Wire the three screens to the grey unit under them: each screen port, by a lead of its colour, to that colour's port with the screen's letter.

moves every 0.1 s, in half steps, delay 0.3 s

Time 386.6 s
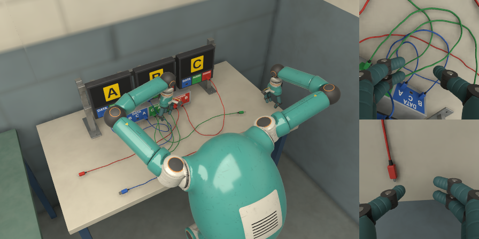C545 R624800584509599506452499588040t500471645i512528646m488528647e660730518 L475778536490599506461501408040t500529645i512472647m488472646e428726483

L487542429498452499500
L488544433500452500500
L488544441500452500500
L490542449500454500500
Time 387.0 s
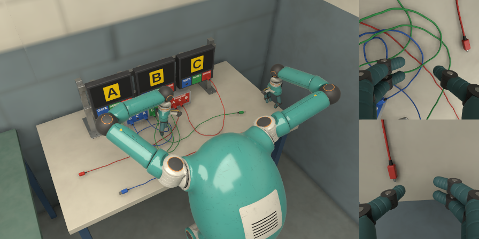C545 R624800584509599506452499588040t500471645i512528646m488528647e660730518 L472787520490599502496501400040t500529645i512472647m488472646e420728474

L493538461500464498500e488506476
L496532474500476498500
L499518488500488500500
L499506496500496500500
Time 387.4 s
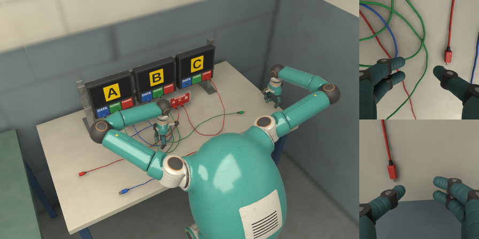C545 R624800584509599506452498588040t500471645i512528646m488528647e660730518 L469797508490599499531502405040t500529645i512472647m488472646e415731466

hold
hold
B498500500
B489502500
